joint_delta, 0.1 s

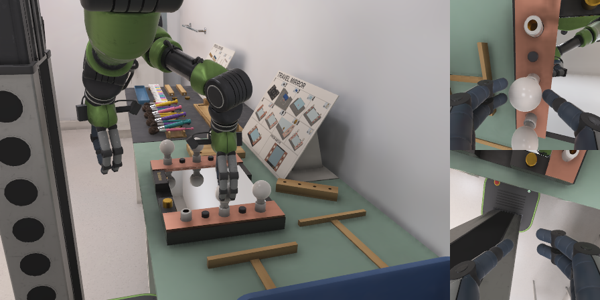R joints -96 -53 124 16 -33 156, 55 -122 173, 0 0 -100, 34 -94 0, 31, tips 0 -24 145, 12 23 146, -12 23 146. L joints -61 16 61 -14 -98 -34, 309 -177 102, -3 -27 -96, 9 96 -27, 47, tips 0 32 145, 12 -31 147, -12 -31 147. Torso joints 837. Base. Camera 90 -908 505, 27 89 -37, 96 -28 3

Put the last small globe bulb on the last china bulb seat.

R500500500500500500499t500500500i500501500m500500500 L508506492634456825501t500499500i500500500m500499500 B500500500
